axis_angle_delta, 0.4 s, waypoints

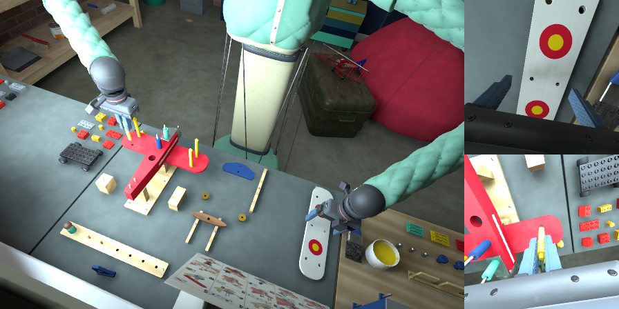R 601 -317 188, 0 0 -100, 0 -100 0, 11. L 619 415 53, 0 -23 -97, 0 97 -23, 96. Base. Camera 1080 187 854, -60 -15 -78, -35 93 9

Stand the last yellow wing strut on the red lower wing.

right position: 0.0 0.1 -2.4; rotation: -0.98 -0.03 0.21 0.1; gripper: 0.0
left position: 0.0 -0.1 -2.7; rotation: -0.98 0.21 -0.02 0.5
